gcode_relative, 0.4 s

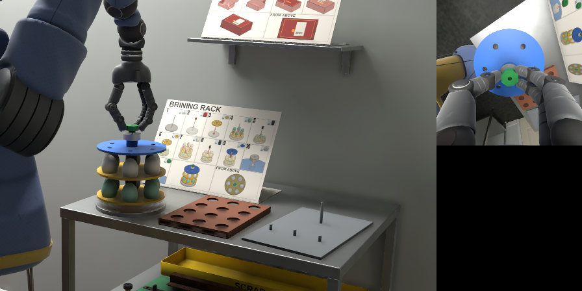R 544 232 1045, 1 0 -100, 100 -9 1, 28, tips 0 -27 177, 15 22 178, -15 25 178. Base. Camera -305 -1405 1358, 56 80 -20, 82 -57 4

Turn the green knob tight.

G91 G1 X2.0 Y0.3 Z-0.5 A0.0 B0.1 C-44.0 S12.4
M100 (thumb) 0.0 1.8 -0.2
M100 (index) 0.0 -1.9 0.3
M100 (middle) 0.0 -2.9 -0.5
